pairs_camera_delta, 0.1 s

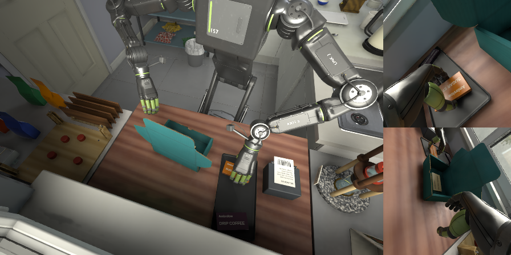R -184 -101 834, -14 62 77, 46 73 -50, 58, tips 15 10 125, 21 83 125, 4 83 125, -12 84 122, -28 86 110. L 191 188 772, 1 55 84, 43 -76 49, 56, tips 15 -8 125, 21 -80 126, 4 -79 126, -13 -77 122, -27 -90 109. Base. Camera 770, -1 -55 -83

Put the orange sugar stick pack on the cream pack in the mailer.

R: position x=+0 y=+0 z=+0 grip=+1 thumb thumb_x=+1 thumb_y=+0 thumb_z=+0 index index_x=+0 index_y=+0 index_z=+0 middle middle_x=+0 middle_y=+0 middle_z=+0 ring ring_x=+0 ring_y=+0 ring_z=+0 little little_x=+0 little_y=+0 little_z=+0 | L: position x=+0 y=-1 z=-2 grip=-17 thumb thumb_x=+1 thumb_y=-14 thumb_z=-1 index index_x=+0 index_y=+6 index_z=-1 middle middle_x=+0 middle_y=+3 middle_z=-1 ring ring_x=+0 ring_y=+2 ring_z=-1 little little_x=+0 little_y=-1 little_z=+0 | base forward=+0 left=+0 turn_left=+0.0
